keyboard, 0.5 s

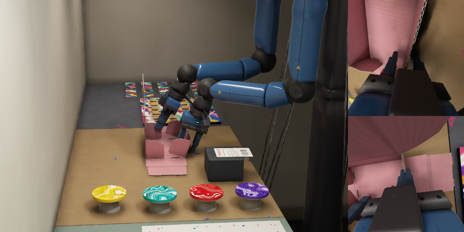R -54 663 2013, -47 88 -4, -9 0 100, 2. L 45 691 1874, -33 94 6, 94 32 9, 45. Base. Camera 717, 0 30 96, 100 0 0

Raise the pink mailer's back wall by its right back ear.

L> d15 r60 s6 i4 q8 j2 z4
